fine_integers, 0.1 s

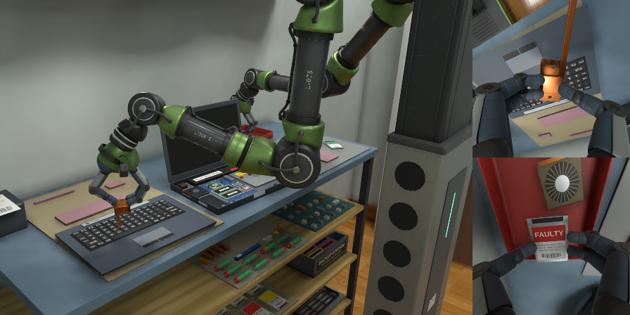R 715 -290 895, 0 0 -100, -98 -18 0, 41, tips 0 -29 129, 12 29 131, -12 29 131. L 403 471 964, 0 0 -100, 50 86 0, 19, tips 0 18 129, 12 -17 131, -12 -17 131. Base. Camera -412 984 1441, 62 -69 -36, -74 -67 2
71469,-28970,89493,24102,-20144,-67,4127,0,-2907,12897,1152,2933,13081,-1151,2927,13081,40318,47117,96358,8178,30316,51,1859,0,1823,12873,1151,-1749,13064,-1151,-1744,13086,0,0,0

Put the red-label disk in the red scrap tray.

71886,-28996,89487,24061,-20210,30,2669,0,-2019,12583,1152,2229,12873,-1151,2223,12869,40311,47112,96385,8175,30315,42,384,0,1136,12558,1152,-1247,12859,-1151,-1144,12786,10,7,3
